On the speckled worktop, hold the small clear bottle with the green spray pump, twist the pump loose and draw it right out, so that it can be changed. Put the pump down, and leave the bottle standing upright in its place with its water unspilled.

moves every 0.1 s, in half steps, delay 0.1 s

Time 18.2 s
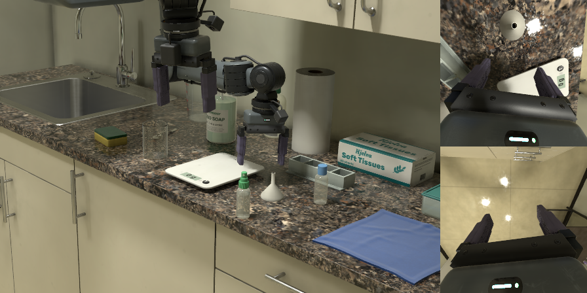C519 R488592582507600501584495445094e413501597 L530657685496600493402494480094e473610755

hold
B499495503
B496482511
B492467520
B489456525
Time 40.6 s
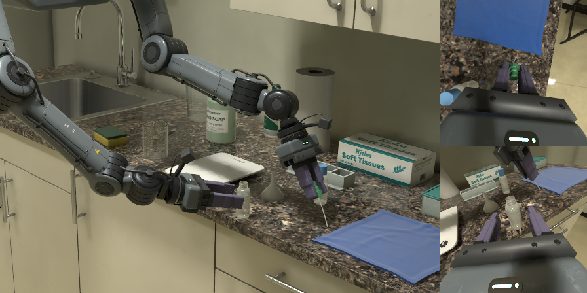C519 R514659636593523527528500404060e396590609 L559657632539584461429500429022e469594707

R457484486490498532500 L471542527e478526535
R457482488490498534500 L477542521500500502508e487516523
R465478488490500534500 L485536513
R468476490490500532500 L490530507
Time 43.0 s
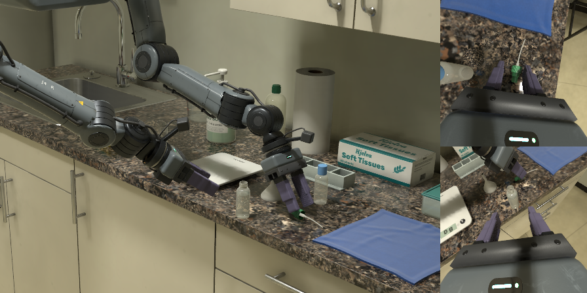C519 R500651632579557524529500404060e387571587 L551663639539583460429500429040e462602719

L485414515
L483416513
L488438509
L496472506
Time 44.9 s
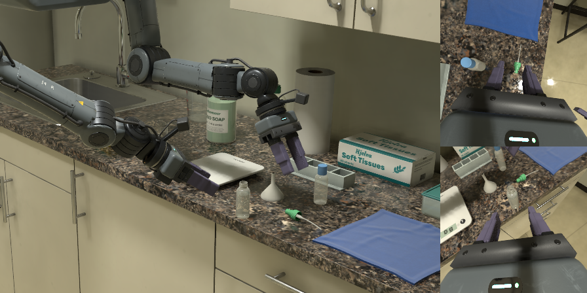C519 R500651632579557524529500404060e387571587 L548645642539583460429500430040e458604722

done
